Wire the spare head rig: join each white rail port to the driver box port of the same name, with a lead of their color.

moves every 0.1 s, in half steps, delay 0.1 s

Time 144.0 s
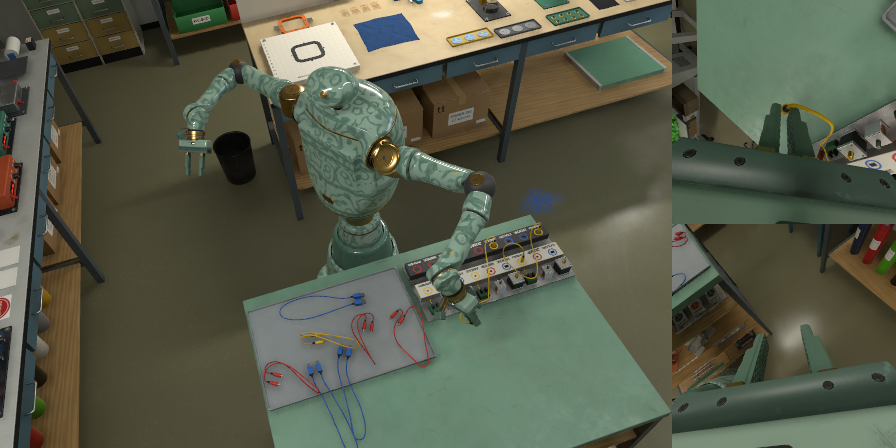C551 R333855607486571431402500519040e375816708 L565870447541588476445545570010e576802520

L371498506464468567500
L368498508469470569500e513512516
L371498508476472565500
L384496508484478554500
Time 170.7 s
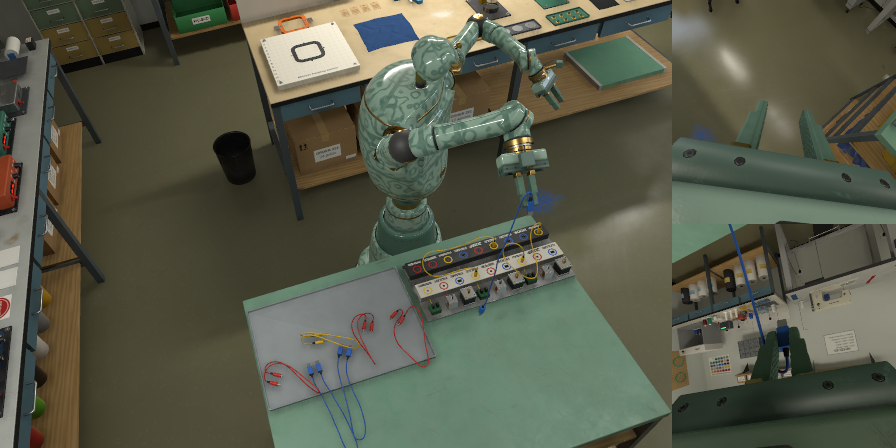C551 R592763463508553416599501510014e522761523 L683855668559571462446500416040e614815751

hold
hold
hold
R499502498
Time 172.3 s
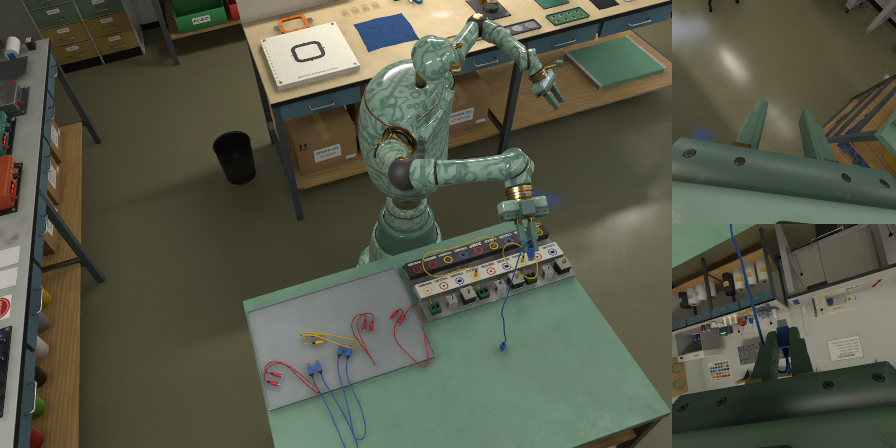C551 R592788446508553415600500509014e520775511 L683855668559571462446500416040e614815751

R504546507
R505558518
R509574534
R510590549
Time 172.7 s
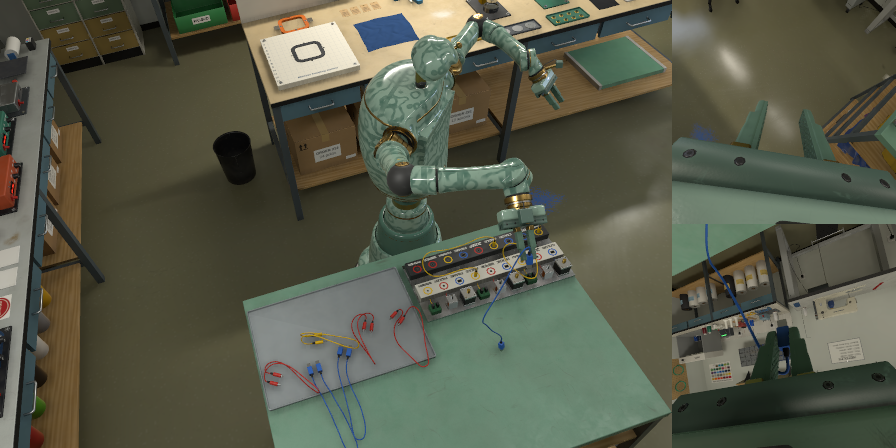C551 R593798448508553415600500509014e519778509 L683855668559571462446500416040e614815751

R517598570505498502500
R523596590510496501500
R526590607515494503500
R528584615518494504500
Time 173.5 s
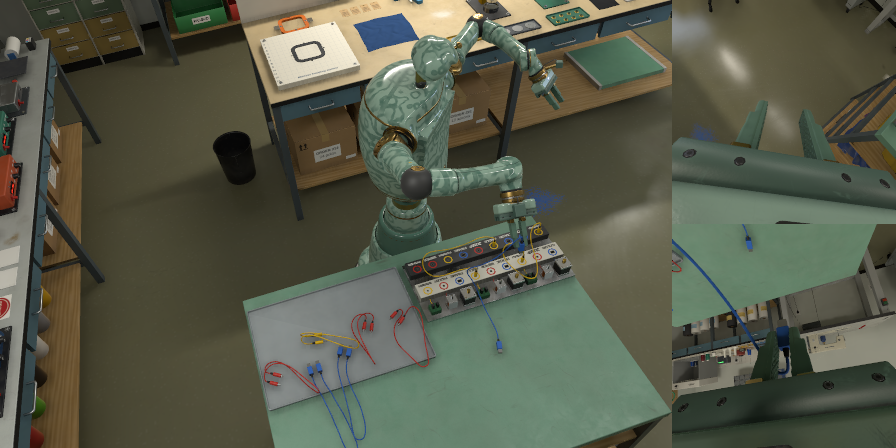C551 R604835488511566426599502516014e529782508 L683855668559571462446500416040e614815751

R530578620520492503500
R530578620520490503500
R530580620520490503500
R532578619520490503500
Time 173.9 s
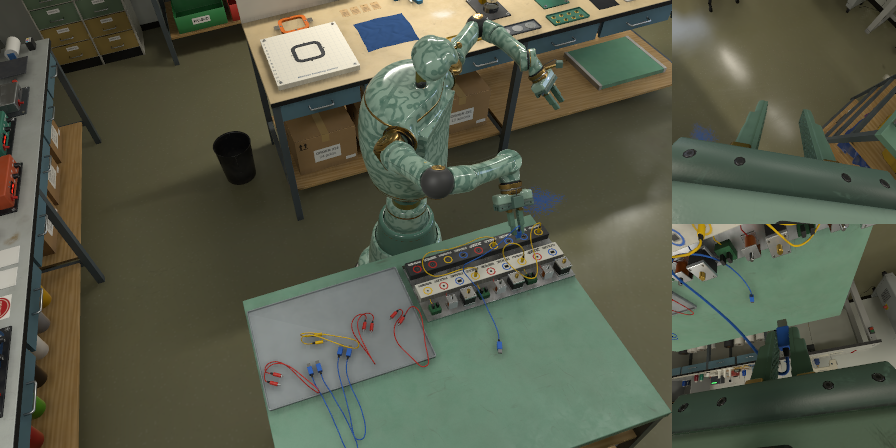C551 R610852513514576436598501522014e543786511 L683855668559571462446500416040e614815751

R531582617518490504500
R529588609517492502500
R524598591512494501500
R518604572
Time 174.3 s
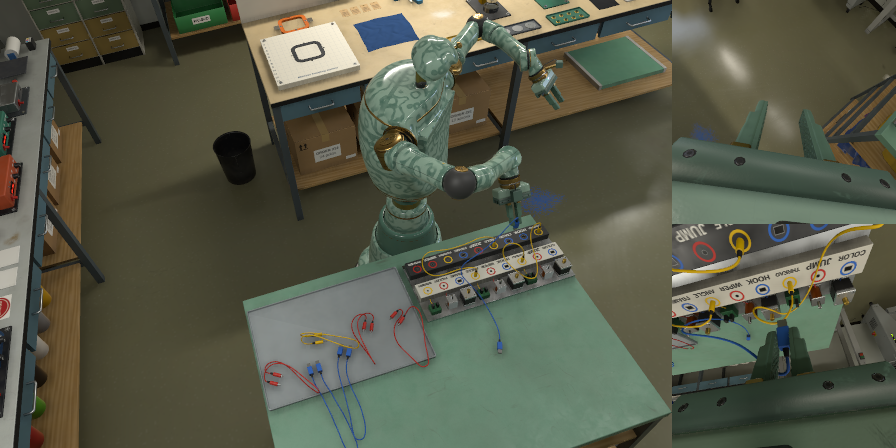C551 R616870536515583446596501527014e560794516 L683855668559571462446500416040e614815751

R512596548e550570525
R509582529
R506560515
R501544506502500499500
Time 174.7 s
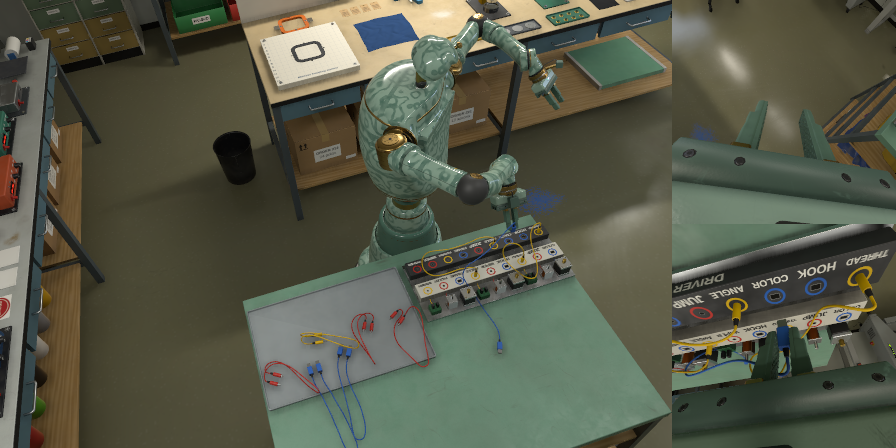C551 R618889545515583447596500528014e571808522 L683855668559571462446500416040e614815751

R499522503
hold
R500500500
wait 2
R496506497
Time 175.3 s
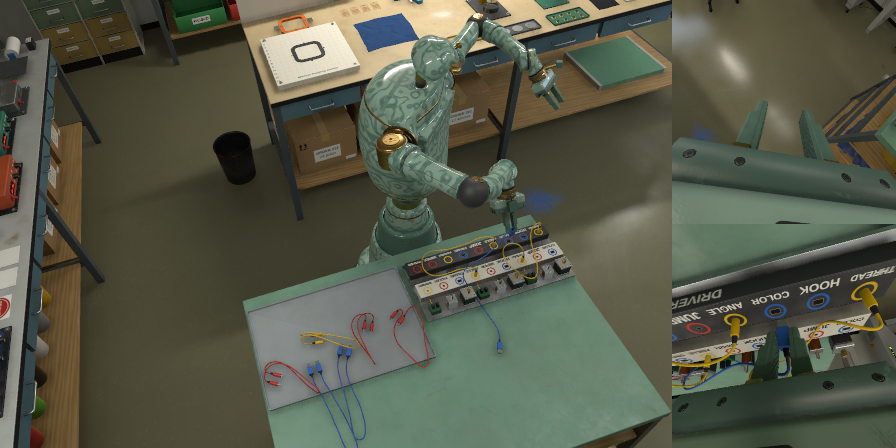C551 R618893545515584447596500528014e572812523 L683855668559571462446500416040e614815751

R493514495498500501500
R491518496496500500500
R494516497496500500500
R497514499
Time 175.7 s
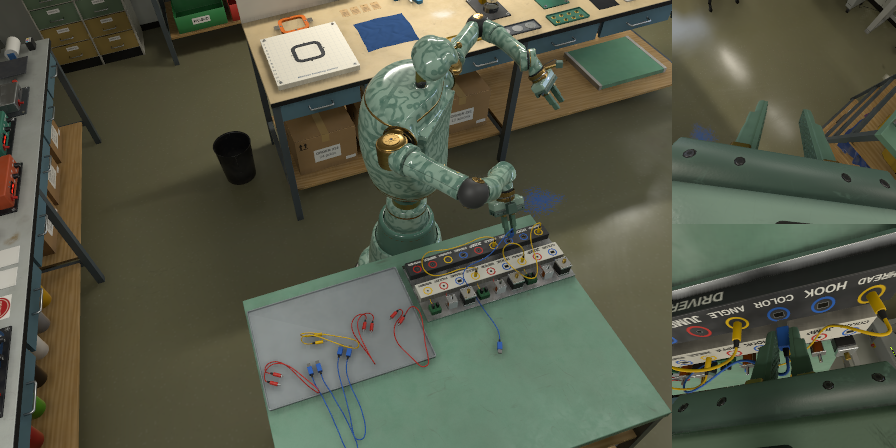C551 R617895544515583446596501528014e573813523 L683855668559571462446500416040e614815751

R497512499
R497510499
R498508501
R500506500
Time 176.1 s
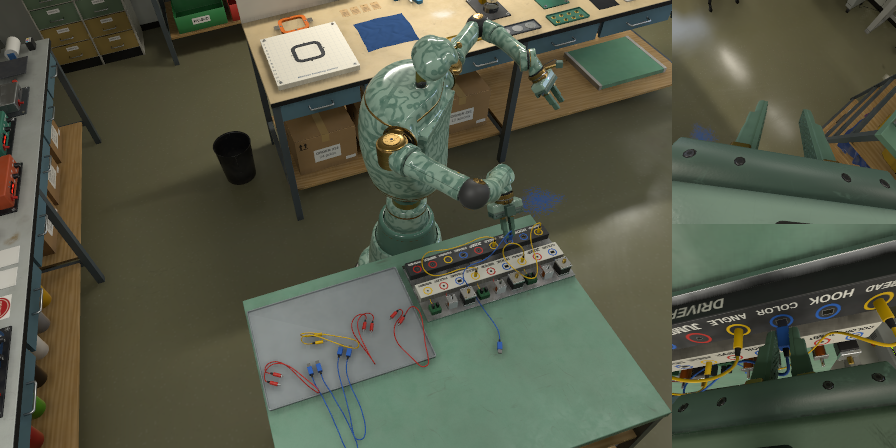C551 R617898544515582445596501528014e573815524 L683855668559571462446500416040e614815751

hold
hold
hold
R500506500
R500512500
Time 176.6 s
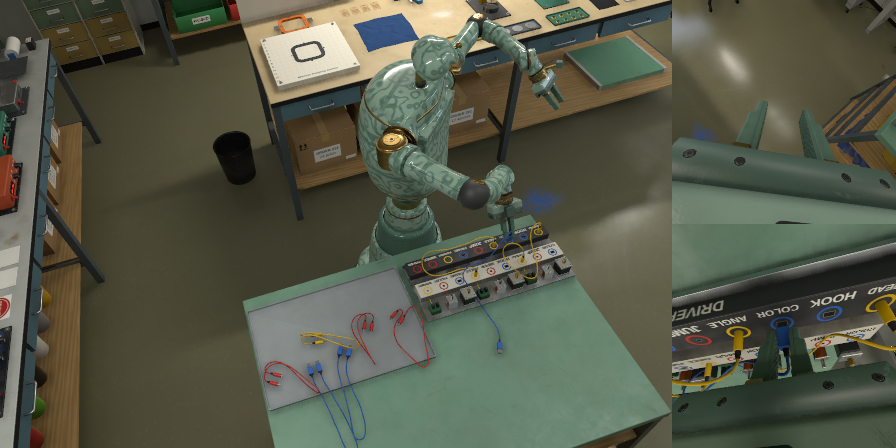C551 R617899544515582445596501528014e573816524 L683855668559571462446500416040e614815751

R500516500503500501500
R500520500505500502500
R500520500
R500518500
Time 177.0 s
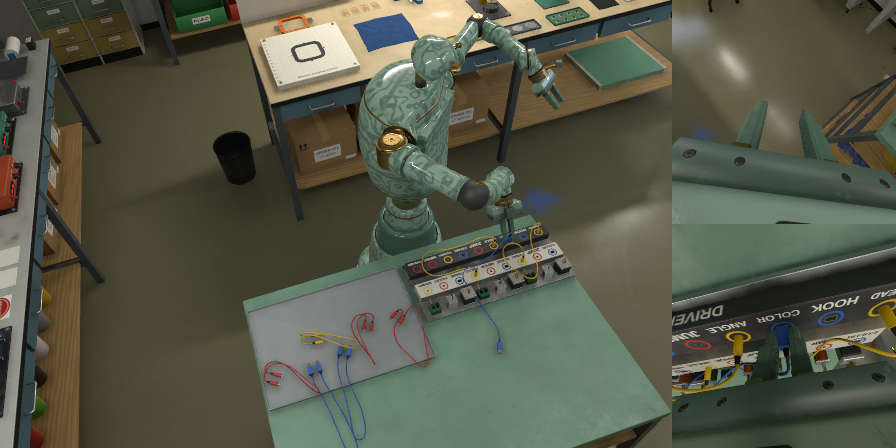C551 R616901544515583446596501528014e573817524 L683855668559571462446500416040e614815751

R500520500
R500520500504498503500
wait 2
R500512500
R500504500501498502500
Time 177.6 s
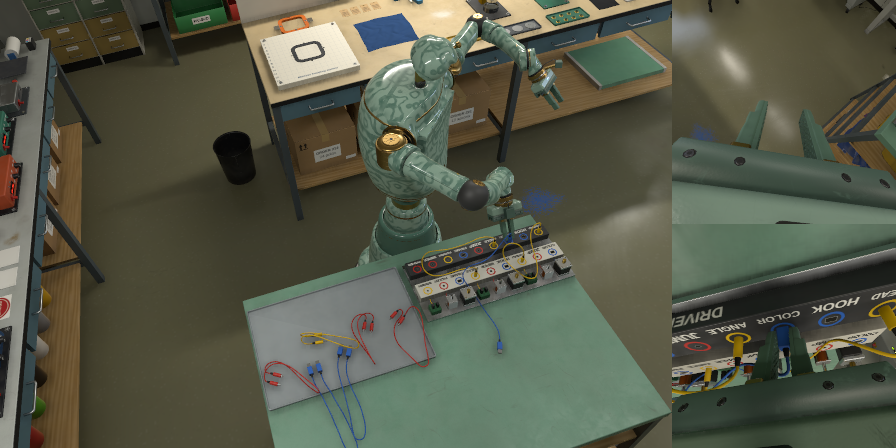C551 R616901544515582445596501528014e573817524 L683855668559571461446500416040e614815751

R500500500
R501496502500500500500
hold
hold
hold
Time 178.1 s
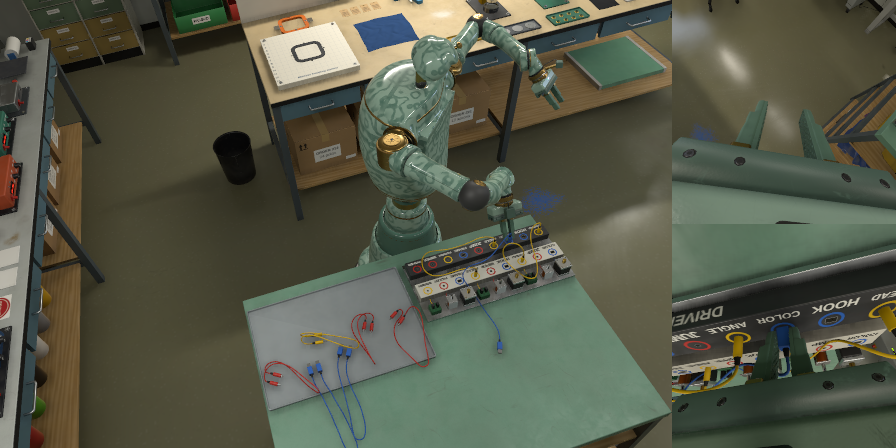C551 R617901544515583446596501528014e574817524 L683855668559571462446500416040e614815751

R500498500499500498526
hold
R500500500
R500498500
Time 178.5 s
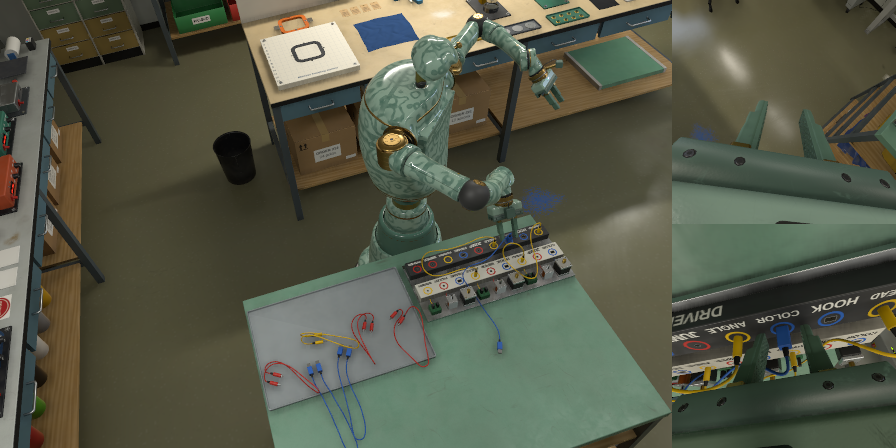C551 R617901544515582445596501528040e574817524 L683855668559571462446500416040e614815751

R497484506
R494464514
R491442516
R489424508498504501500e491452496
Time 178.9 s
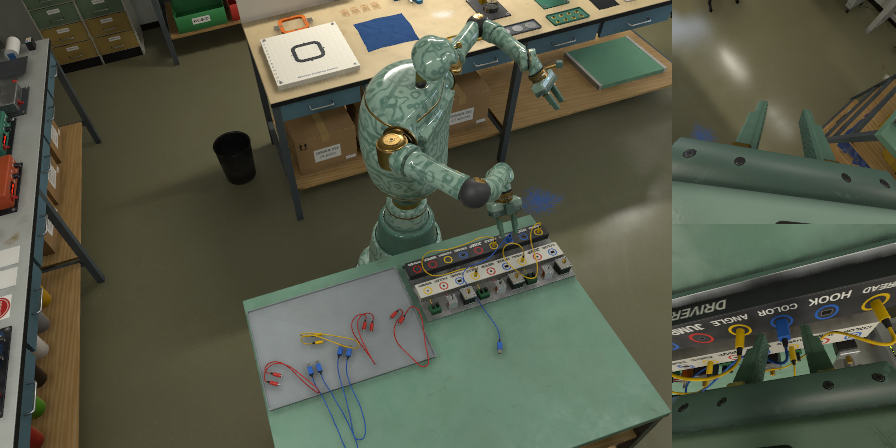C551 R616896546515582446596501528040e574814524 L683855668559571462446500416040e614815751

R490406485496514500500e485444492
R490398465494522501500
R490398448493528499500
R491398441490530499500
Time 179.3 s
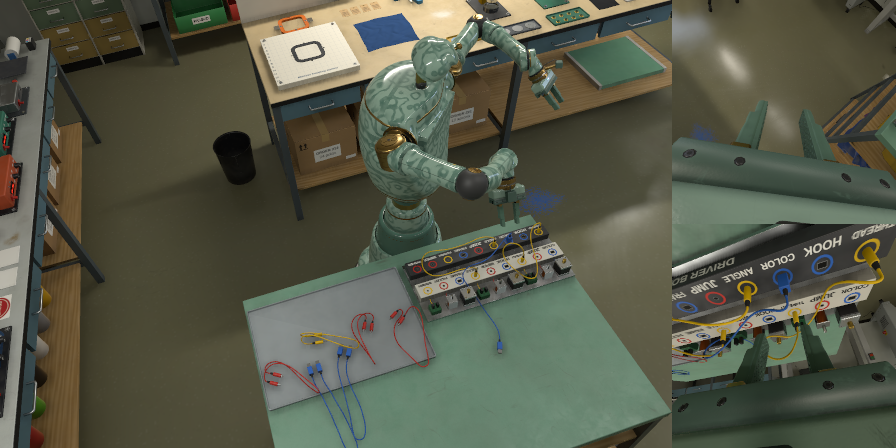C551 R614877542510581442598501518040e570803523 L683855668559571461446500416040e614816751

R490410444490526499500
R492424452492520498500
R495444462495514498500
R496464475496510500500
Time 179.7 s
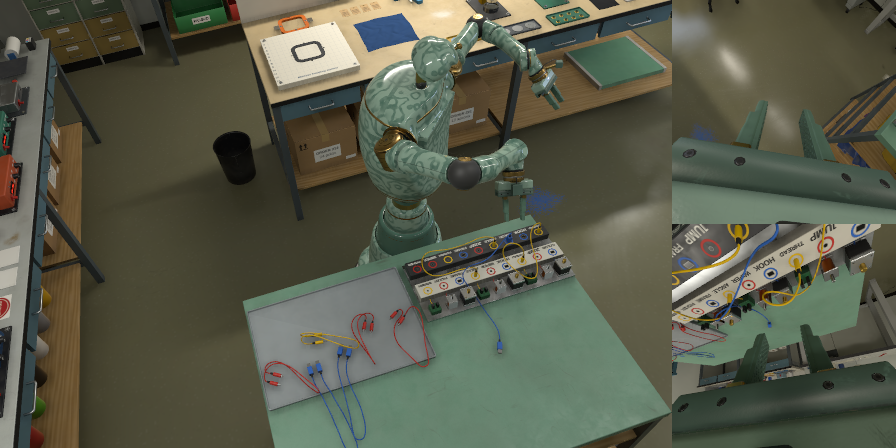C551 R613859531501578437600500501040e564790521 L683855668559571461446500416040e614816751

R498480488
hold
hold
hold
R493502490503504489500 L507502496506508494500
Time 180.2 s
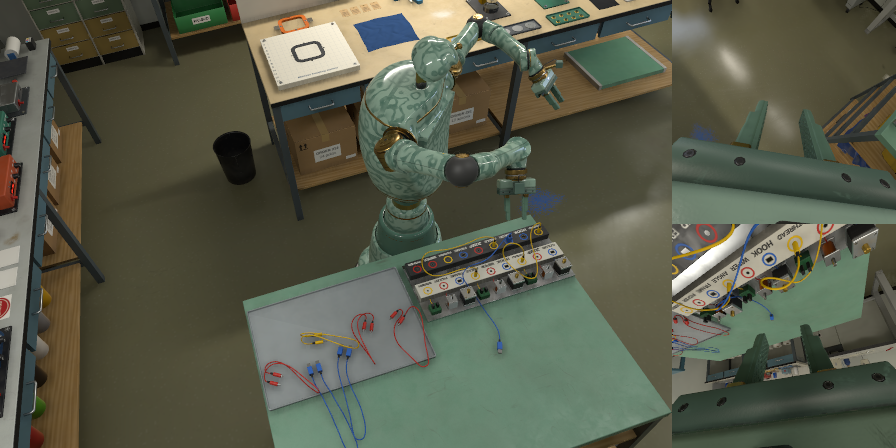C551 R612855529499577436600500498040e562786521 L683855668559571462446500416040e614816751

R486502478508510477500 L516504491514518488500
R481502469516516466500 L525506487526528481500
R478502464522522456500 L530508484534536475500
R477502462528528446500 L536510483540546469500
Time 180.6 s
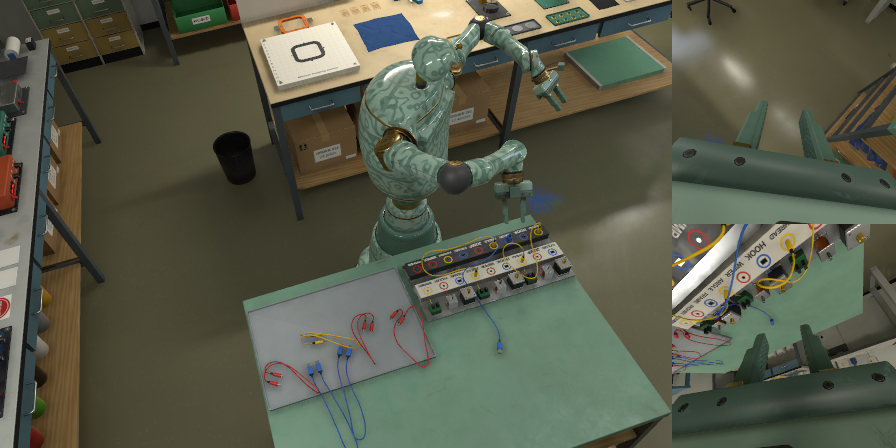C551 R610856525506580440599486491040e554789515 L686856666560570462437512423040e616818750

R478502464533532444500 L536510483545552465500
R478502467538536443500 L534510484550554462500
R478502468543536445500 L533510485553554460500
R480500467548536449500 L533508485554554462500
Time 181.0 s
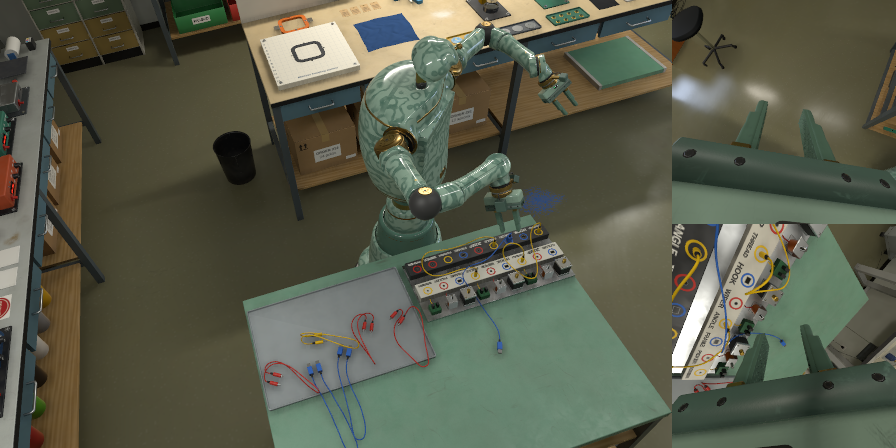C551 R606856518527586456582456463040e531801502 L694858663563568462423549459040e622822746

R480500467550536453500 L531508486553554463500
R481498469553536455500 L531508486553552463500e517508482
R479498470556534461500 L530508488554552462500
R478496467561534465500 L529506487555552463500
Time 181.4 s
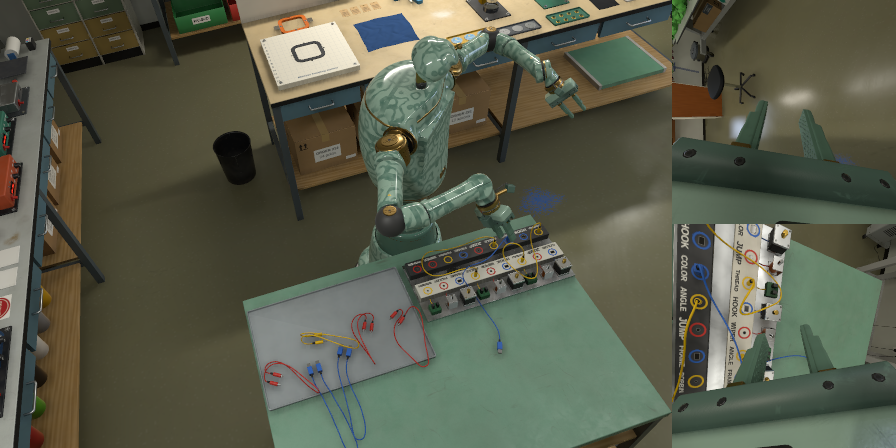C551 R601856511548585477550452428040e507812500 L701860660566565463434574513040e626825741

R475498466561532470500 L528510485555550463500
R477496465556528474500 L531508486555550463500
R478496467549522478500 L532508487557550462500
R480496472539516484500 L533508485558550464500
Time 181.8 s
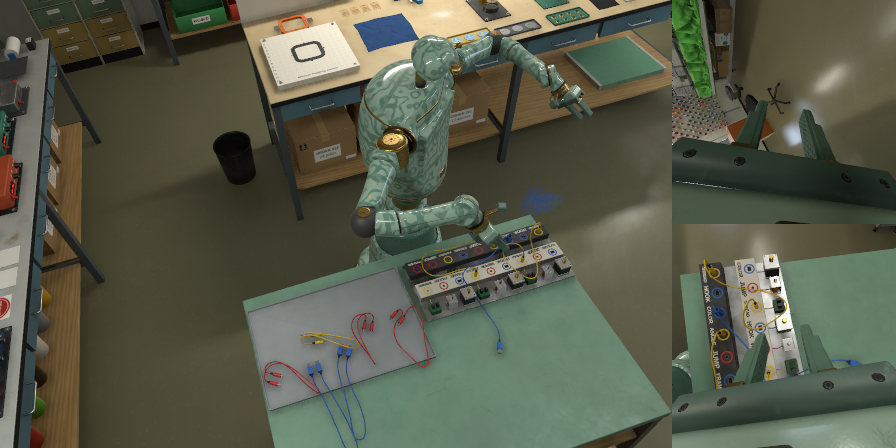C551 R596856503564577499522480404040e489816504 L707862657569563464468571562040e630828737

R484496479527510490500 L533508485558550464500
R492498489514504497500 L534510484558548464500
R498498496506502499500 L536510483556546465500
L534510484552540470500
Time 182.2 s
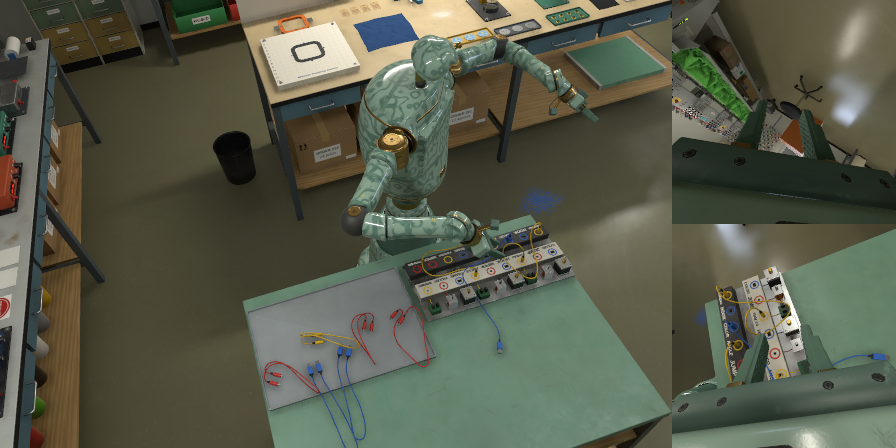C551 R593855498570571509513500401040e484816507 L714864653572560465511541591040e634830732

L531508486543534475500
L526506488533526480500
L520504491522518486500
L509502495511508492500
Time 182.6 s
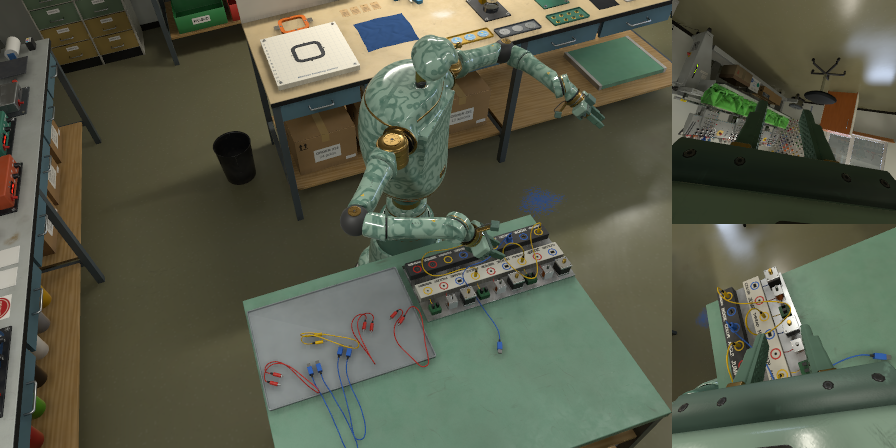C551 R593855498570571509512500401040e484816507 L721866650574558466538506592040e637831727

hold
hold
hold
hold
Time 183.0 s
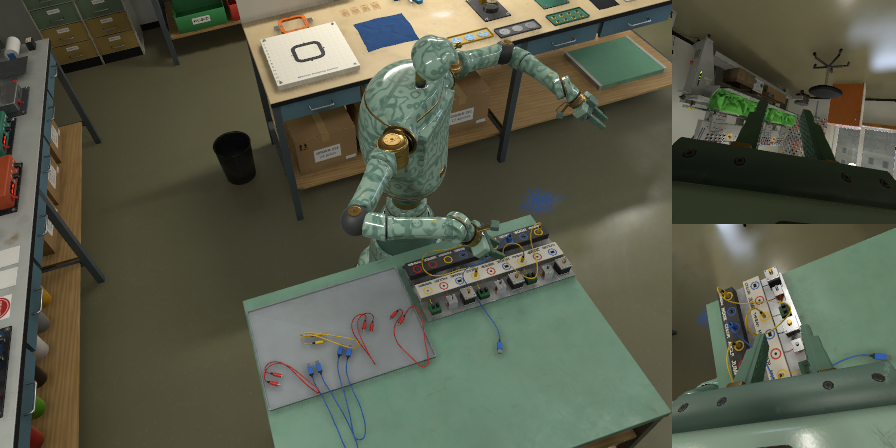C551 R593855498570571509512500401040e484816507 L722867650575557466542500591040e638831726

B500500496
R498500501 B500500489
B500500481
B500500473
B500500465
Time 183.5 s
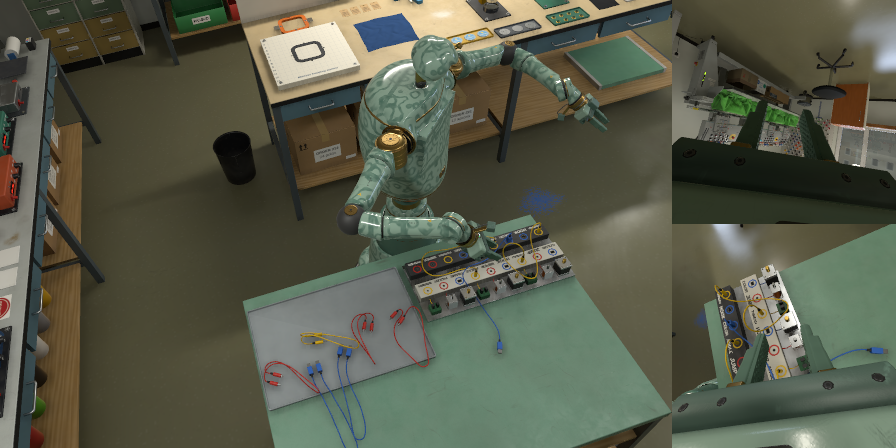C551 R589855497570571507510500400040e480816508 L723867644574557464544500590040e640831723

B500500457
B500500450
B500499444
B500499438
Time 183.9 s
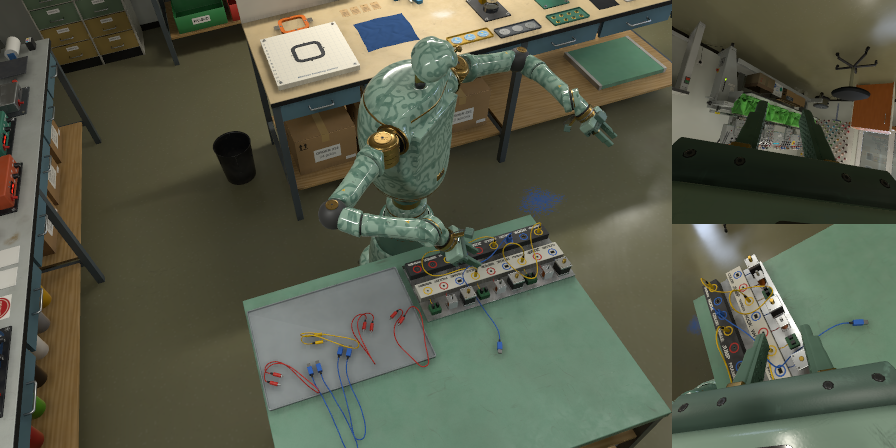C551 R572855491571571498497500400040e465816515 L722867622569557455555500584040e650831710

B500500431
B500500427
B501500424
B501499420
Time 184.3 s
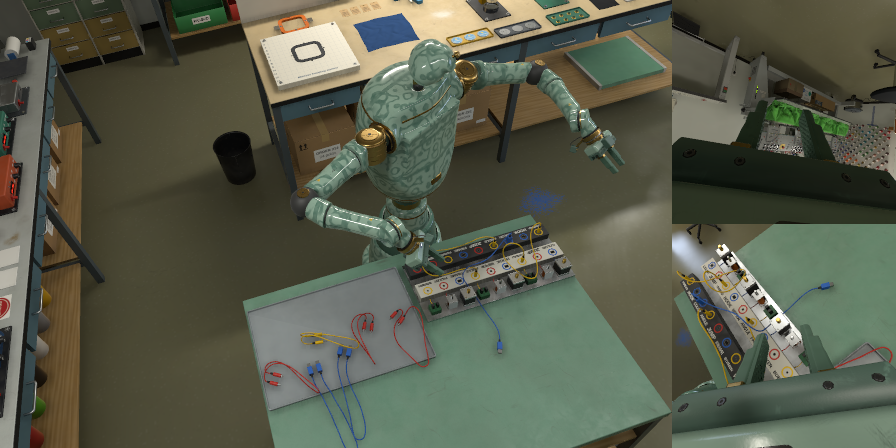C551 R543855486569571485478500402040e442816531 L716867585559557443570500571040e661831686

B500499417
B500499414
B500500413
B500500412
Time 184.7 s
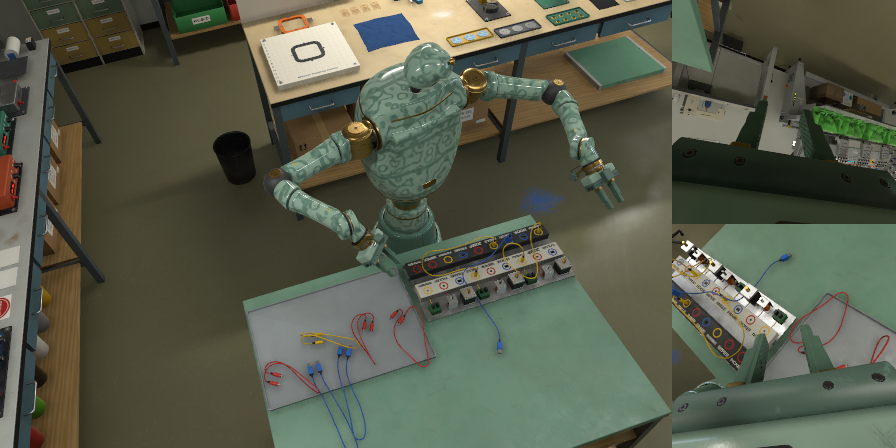C551 R507855488564571469456500410040e420816555 L698867543544557431585500553040e669831654

B500500414
B500499416
B500499417
B500499420
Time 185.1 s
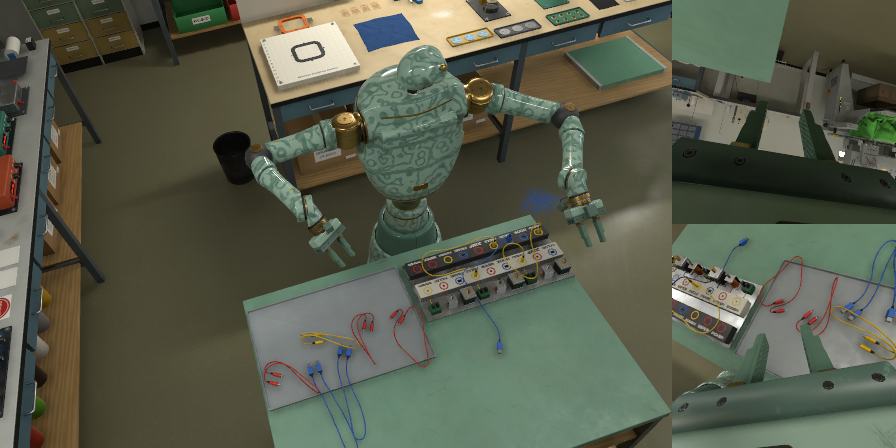C551 R470855499554571454435500424040e403816586 L669867505525557422595500530040e669831619

B500500422
B500500428
B500500432
B500500438
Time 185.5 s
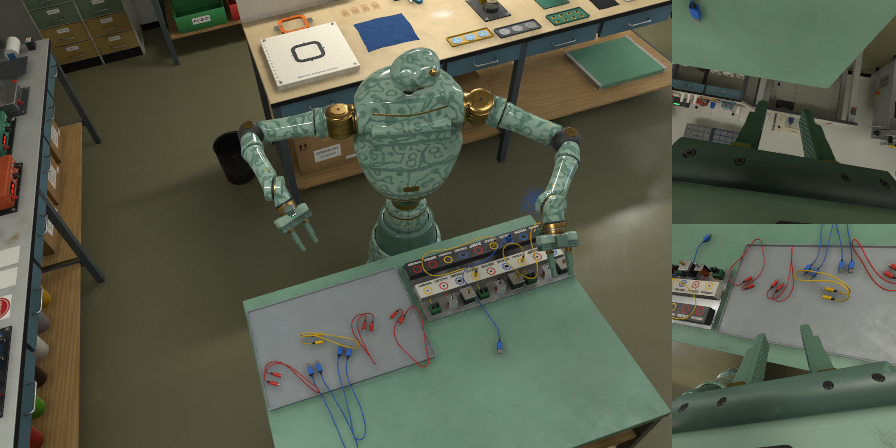C551 R441855517542571443419500441040e395816617 L636867478506557418600500508040e661831589

L500498500500502500500 B500500444
B501500450
B501499457
B500499464
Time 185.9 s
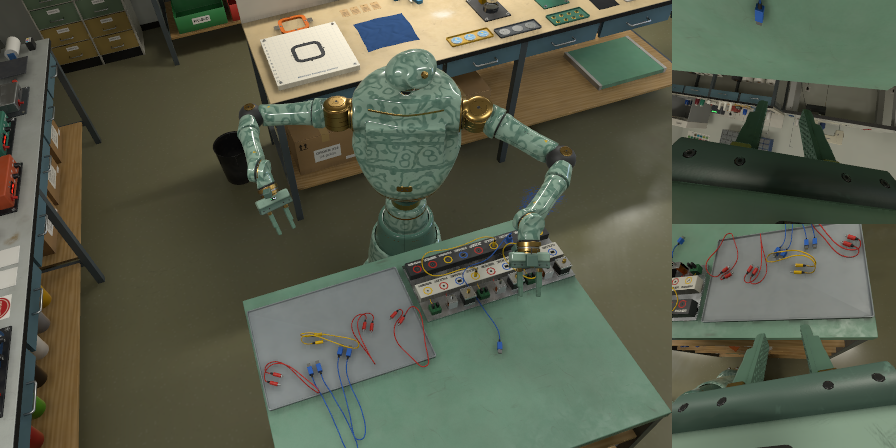C551 R422855534532571437411500455040e393816640 L608866462492557418600500490040e652831568

B500500472
B500500480
B500500489
hold
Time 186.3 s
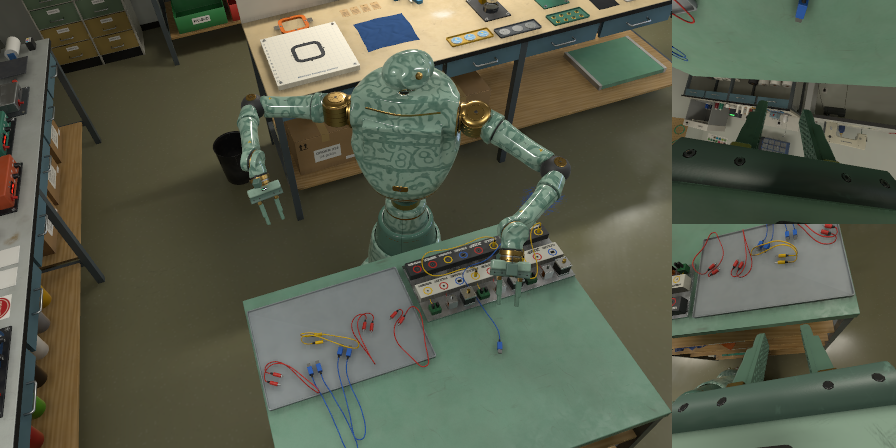C551 R413855544526571434407500463040e394816652 L592866457485557419598500482040e645831558

hold
hold
hold
hold
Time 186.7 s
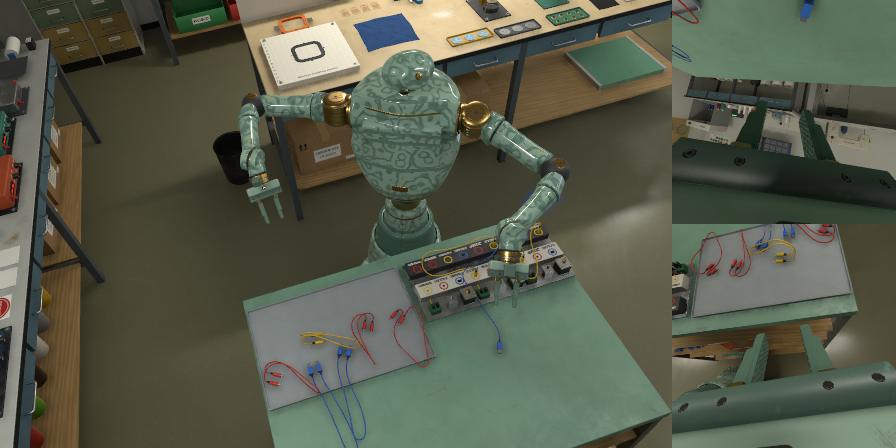C551 R413855545526571434407500464040e394816653 L591867456485557420598500481040e645831557

L501502486
L504510473
L503534471
L504562478500498500500
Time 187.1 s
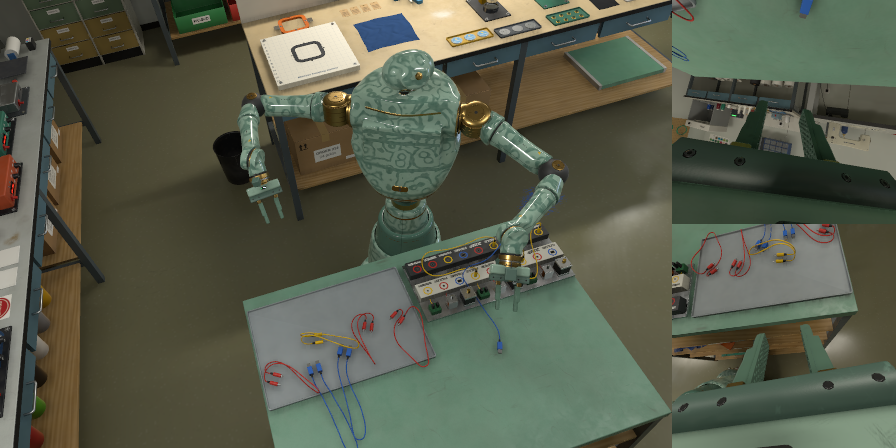C551 R413855545526571434407500464040e394816653 L592868452484557420598500481040e643832556

L503586485500496500500
L502598492
L501592497
L500578500500498500500
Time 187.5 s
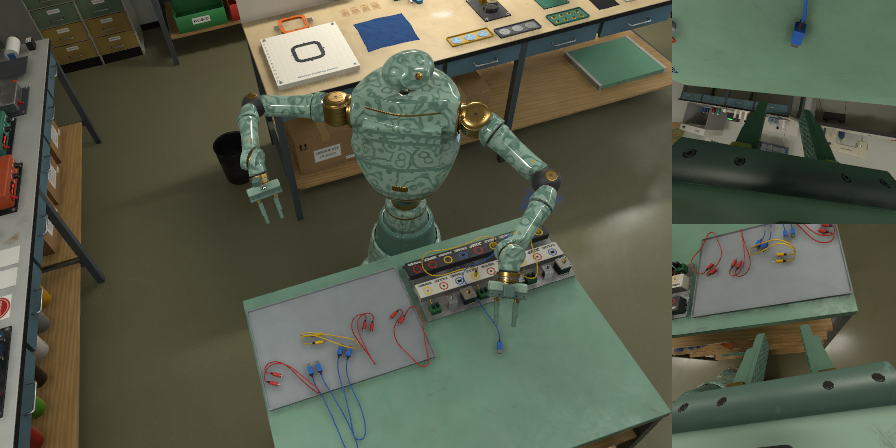C551 R413855545526571434407500464040e394816653 L592886449486558420598500483040e638839554

L500558500
L501540502
L501518502
L501506502
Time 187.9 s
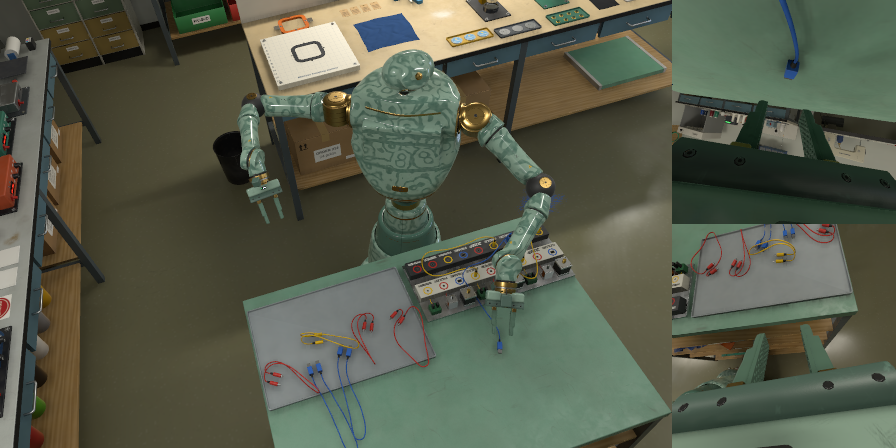C551 R413855545526571434407500464040e394816653 L592898449487558419599500483040e635845553

hold
hold
L499510494498500501482
L499524489
L498538488
